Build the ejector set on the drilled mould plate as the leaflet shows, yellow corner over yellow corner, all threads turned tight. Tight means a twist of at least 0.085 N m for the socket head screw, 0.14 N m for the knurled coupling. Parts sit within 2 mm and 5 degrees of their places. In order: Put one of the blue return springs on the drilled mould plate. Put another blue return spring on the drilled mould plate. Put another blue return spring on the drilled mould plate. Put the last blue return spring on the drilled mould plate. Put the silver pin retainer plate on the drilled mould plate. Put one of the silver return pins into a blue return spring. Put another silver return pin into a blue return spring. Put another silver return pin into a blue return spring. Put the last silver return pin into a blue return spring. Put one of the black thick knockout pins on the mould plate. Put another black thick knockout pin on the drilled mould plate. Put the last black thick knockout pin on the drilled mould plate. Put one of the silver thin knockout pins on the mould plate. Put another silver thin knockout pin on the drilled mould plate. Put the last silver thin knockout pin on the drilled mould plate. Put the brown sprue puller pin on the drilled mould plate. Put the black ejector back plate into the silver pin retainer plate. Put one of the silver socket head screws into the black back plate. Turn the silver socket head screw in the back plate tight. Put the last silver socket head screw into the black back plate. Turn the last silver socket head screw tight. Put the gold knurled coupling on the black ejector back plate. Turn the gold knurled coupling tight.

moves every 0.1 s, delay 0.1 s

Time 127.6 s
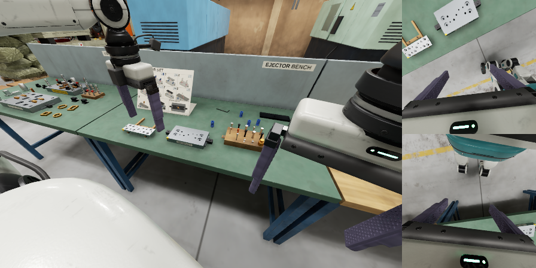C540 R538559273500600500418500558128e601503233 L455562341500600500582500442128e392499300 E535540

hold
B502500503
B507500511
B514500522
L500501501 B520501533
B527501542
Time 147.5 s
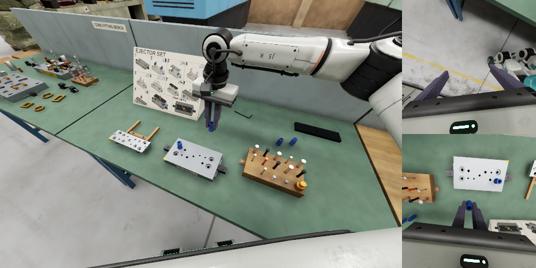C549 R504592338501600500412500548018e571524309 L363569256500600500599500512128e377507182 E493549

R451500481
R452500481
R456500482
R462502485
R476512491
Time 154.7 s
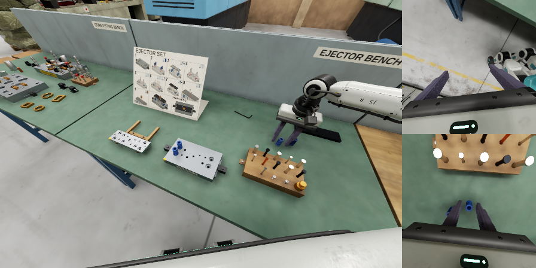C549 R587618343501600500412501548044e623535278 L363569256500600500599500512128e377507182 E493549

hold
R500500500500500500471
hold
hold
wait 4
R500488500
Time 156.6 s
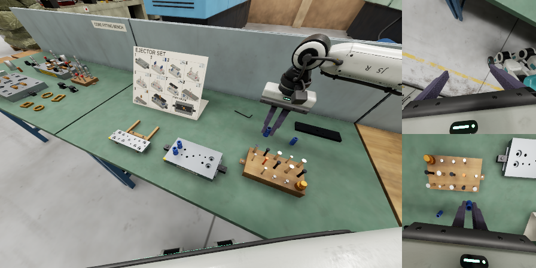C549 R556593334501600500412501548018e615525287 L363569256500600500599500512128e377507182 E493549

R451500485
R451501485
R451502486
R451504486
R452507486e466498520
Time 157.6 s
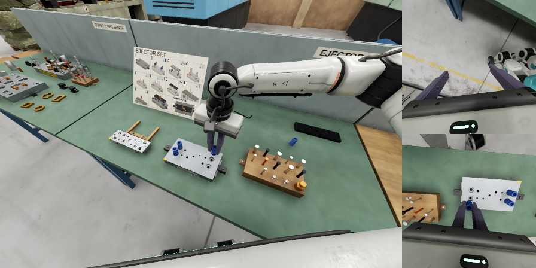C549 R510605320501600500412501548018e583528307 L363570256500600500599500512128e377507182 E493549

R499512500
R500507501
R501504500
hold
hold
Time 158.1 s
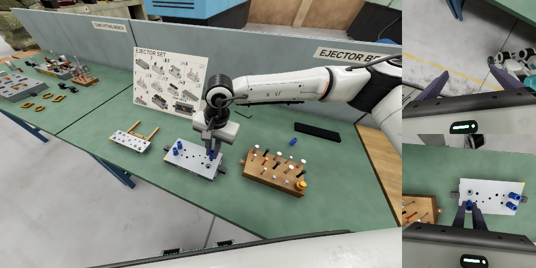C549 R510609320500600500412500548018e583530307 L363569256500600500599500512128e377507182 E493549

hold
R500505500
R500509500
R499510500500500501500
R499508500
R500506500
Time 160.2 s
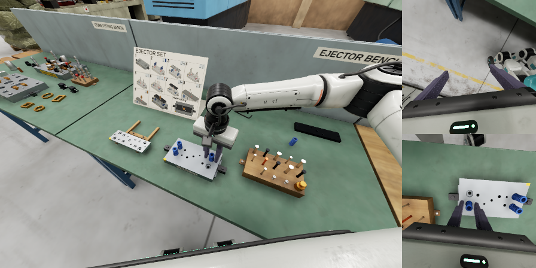C549 R510612320500600500412500548032e583532307 L363569256500600500599500512128e377507182 E493549

R504472501
R510475502
R524483506
R538491510
R546495511
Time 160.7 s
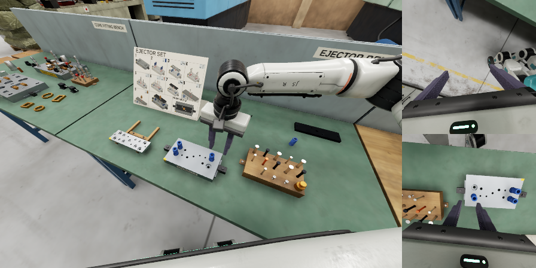C549 R520601322500600500412499548044e593528303 L363570256500600500599500512128e377507182 E493549

R549496512e536498479
R550498513e533499478
R550499513e531501477
R550500513500500499500
R550500512
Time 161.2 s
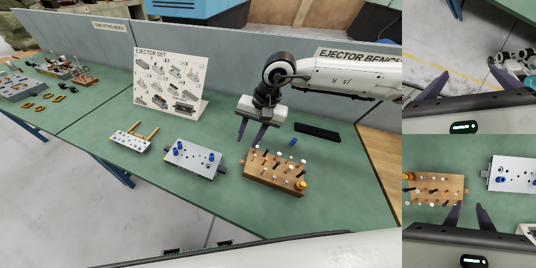C549 R547600329499600500412499547044e612528290 L363570256500600500599500512128e377507182 E493549

R550500512
R550500513
R550501513
R550501513
R550502512
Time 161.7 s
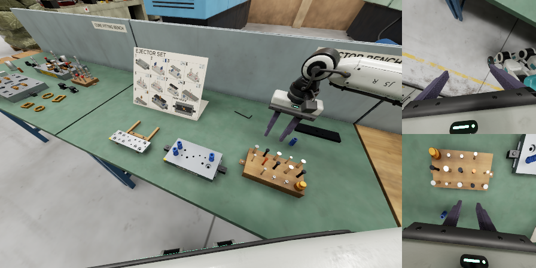C549 R575600336499600500412499547044e623531278 L363570256500600500599500512128e377507182 E493549

R550503512
R549505513e507499488
R546507512
R534511509
R521515506
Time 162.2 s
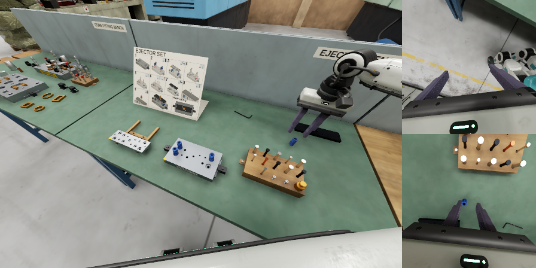C549 R600603342499600500412499548044e627531272 L363569256500600500599500512128e377507182 E493549

R510515503
R502511501
R499507500
R499504500
R500502500
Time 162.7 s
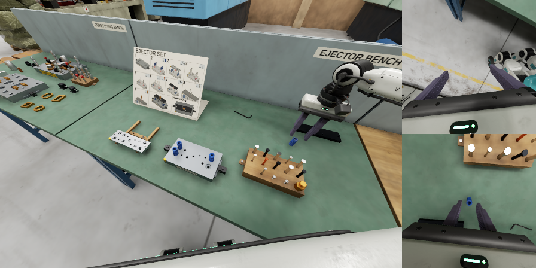C549 R603609343500600500412500548044e627533272 L363569256500600500599500512128e377507182 E493549

hold
hold
hold
R499509500
R499517501
R500519501
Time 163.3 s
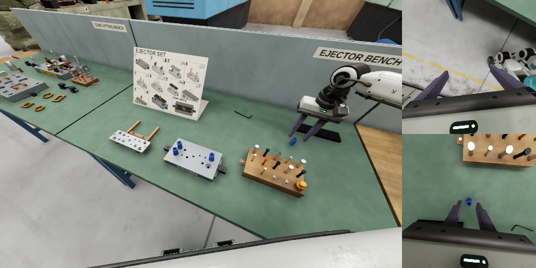C549 R603613343500600500412500548044e626534273 L363569256500600500599500512128e377507182 E493549

R500516500
R500512500
R500507500
R500503500
hold
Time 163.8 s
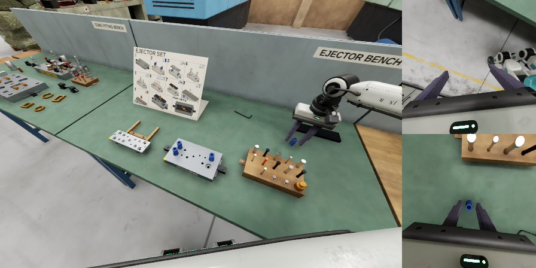C549 R602618343500600500412500547044e626535273 L363569256500600500599500512128e377507182 E493549

hold
R500500500500500500460
R500500500500500500460
R500500500500500500460
R500500500500500500464
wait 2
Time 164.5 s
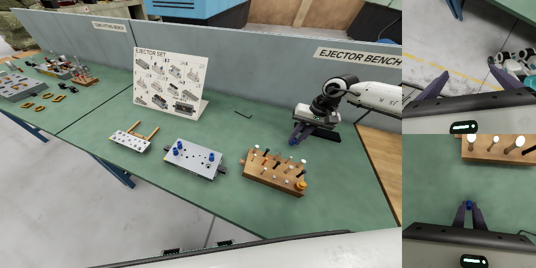C549 R602618343500600500412500548018e626535273 L363569256500600500599500512128e377507182 E493549

hold
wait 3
R500488500
R498474499
R491463497
R482458494
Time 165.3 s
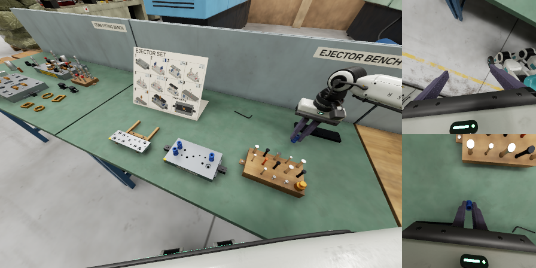C549 R601608343500600501412500547018e627533272 L363569256500600500599500512128e377507182 E493549

R472460491
R464467488e496487505
R458476486e494490509
R454483485e492494512
R452490484e491494513
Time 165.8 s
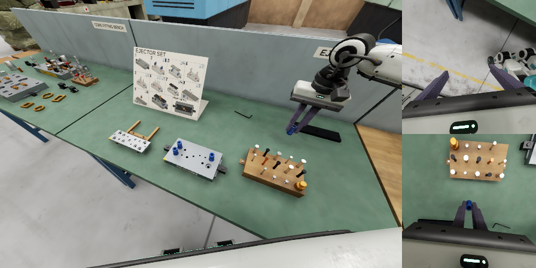C549 R580592336501600500412500548018e625528275 L363569256500600500599500512128e377507182 E493549

R452494485e488493516
R451497484
R450499484
R451500484
R451500484
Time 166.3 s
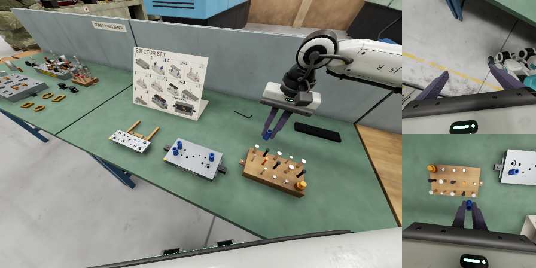C549 R553590327501600500412500548018e616525286 L363569256500600500599500512128e377507182 E493549

R451500484
R451500484e470492524
R451500484
R451500484
R451500484
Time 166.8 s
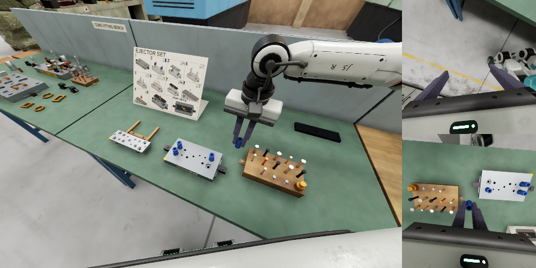C549 R526590318501600500412501548018e598522299 L363569256500600500599500512128e377507182 E493549

R452500485
R458500487
R468503490e470497510
R482516494e484504506
R495529498e497512503
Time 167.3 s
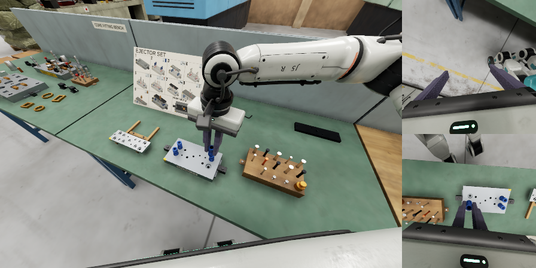C549 R506593312501600500412500548018e581521307 L363570256500600500599500512128e378507182 E493549

R500533500
R501529501
R500521500
R500513500
R500507500
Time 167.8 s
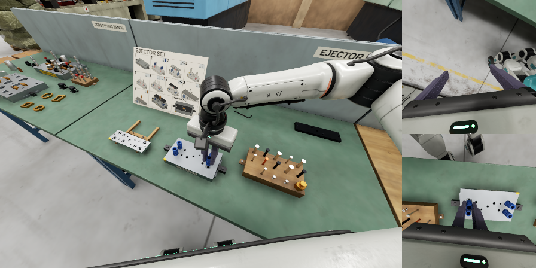C549 R506607312500600500412500548018e580528308 L363569256500600500599500512128e377507182 E493549

R500504500
R500502500
hold
hold
R501505500
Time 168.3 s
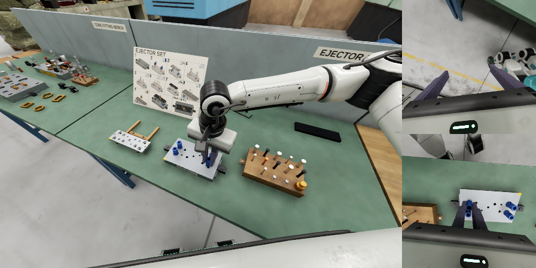C549 R506608312500600500412500548018e580529308 L363569256500600500599500512128e377507182 E493549

R501509500
R500510501
R500508501
R500506500
R500505499
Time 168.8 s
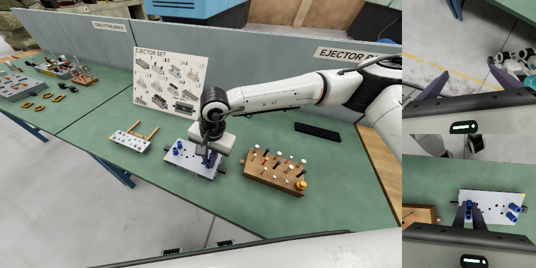C549 R506613312500600500412500548018e580531308 L363569256500600500599500512128e377507182 E493549

hold
R500501500
hold
hold
R500501500500500500514
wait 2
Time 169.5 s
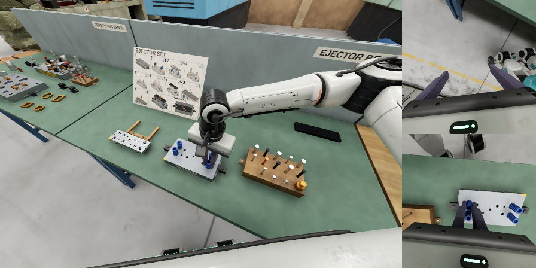C549 R506613312500600500412500548028e580531308 L363569256500600500599500512128e377507182 E493549

hold
hold
hold
Le497506500
Le493516501
Le490524502
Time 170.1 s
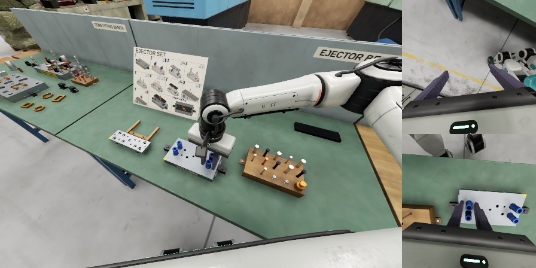C549 R506614312500600500412500548032e580532308 L363569256500600500599500512128e376510182 E493549

Le490525503
Le491523505
Le492522506
Le493522505
Le494520505
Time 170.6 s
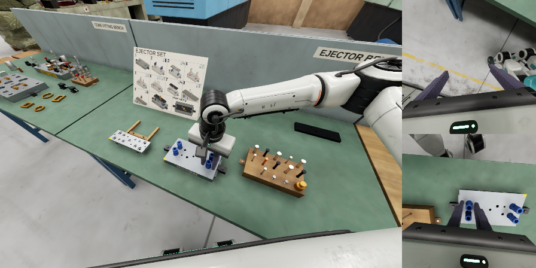C549 R506614312500600500412500548032e580532308 L363569256500600500599500512128e371523184 E493549

L500501500e495518505
Le495517507
L500500500
hold
hold
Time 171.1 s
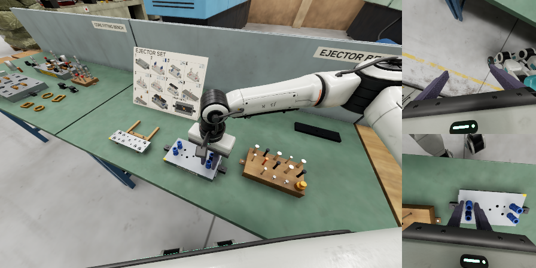C549 R506613312500600500412500548032e580532308 L363569256500600500599500512128e370530186 E493549

hold
R500488500499500500497 L506498509500497500460
R501475500500501500500 L512495519500495500460e493494517
R506466500500507500500 L519496531500492500460e489493530
R514462500500514500500 L525499540500489500500
R528467501499519500500 L528501544500488500500
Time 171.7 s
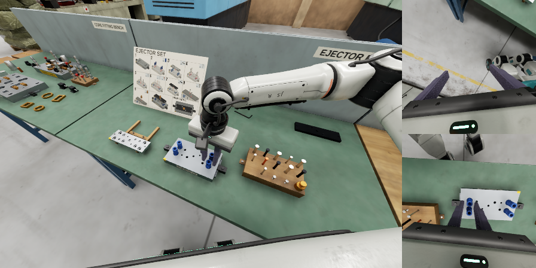C549 R508602312500600500416500554029e584525306 L369568266500600500598500522120e365529199 E493549

R540475502499521500500 L529501545500488500475
R547483502500522500500 L529500545501488500500
R549489501500522500500e543494473 L528500545501488499500e499508554
R550493501499522500500 L528500544500488499500
R550496502499522499500 L528499545501488500500
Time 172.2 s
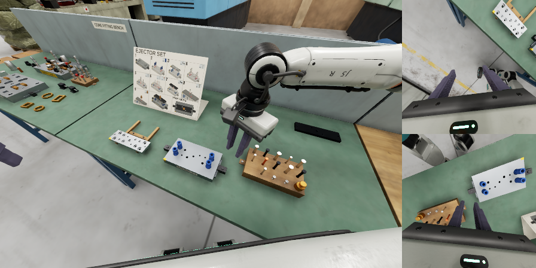C549 R532591313499600500445499583029e608521293 L385568291500600499590500543084e363534230 E493549

R551499502500522499500 L528501545501488500500
R551500502500522499500 L528501544501488500500
R551500502499522499500 L529501544500488500500
R551500502499522499500 L528503544500488500500
R550500502500521499500 L527508544501488500500
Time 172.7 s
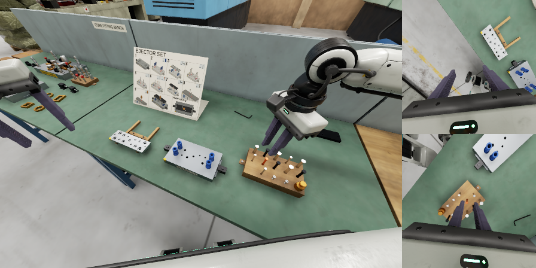C549 R560590314500600500484500599029e626527273 L401569315500600499577501563084e372534258 E493549

R547500502500520499500 L526514542501488500500
R538501501500516499500 L524522540501488500500
R526503501500512500500 L522530537501488501500
R513506501e502503493 L518538531501488500500e511474511
R504508500e501500496 L515544524502488500500
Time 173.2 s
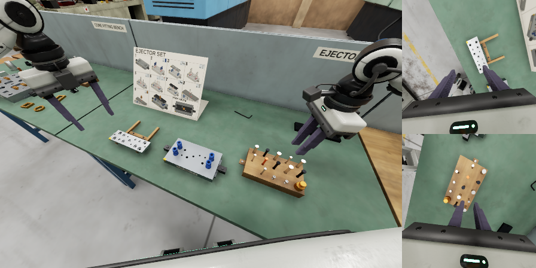C549 R580591314499600500515500599029e632531260 L415580337500600498561502579084e384533274 E493549

R501506500 L508551518502486500500
R499504501 L506553512501488499500
R499502500 L503545506501490499500
L501535502501493500500
L500523501501496500500
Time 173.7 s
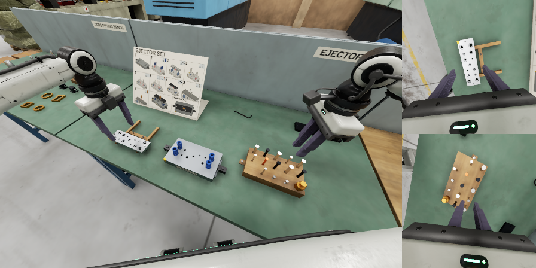C549 R581593314500600500515500599029e632530260 L419605344500600499542501591084e387539276 E493549

L500514500
L500508500
L500504500
L500502500
hold
